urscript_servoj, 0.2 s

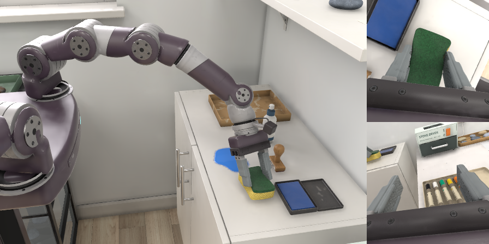R joints 108 78 5 132 -97 -80 147, 224 -397 60, 99 -10 -7, -10 -99 -3, 94. L joints -21 68 10 48 40 42 100, 607 -127 47, 14 -51 -85, -96 -27 0, 54. Torso joints 679. Camera 303 -795 654, 14 84 -52, 99 -16 -1
servoj([1.8774, 1.3617, 0.0871, 2.2967, -1.6995, -1.3984, 2.5656]) # right
rq_move(0) # right
servoj([-0.3706, 1.1820, 0.1667, 0.8291, 0.6931, 0.7297, 1.7394]) # left
rq_move(108) # left
set_torso([0.679])

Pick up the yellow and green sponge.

servoj([-0.3416, 1.0054, 0.2590, 1.0057, 0.7394, 0.6060, 1.7502]) # left
rq_move(111) # left
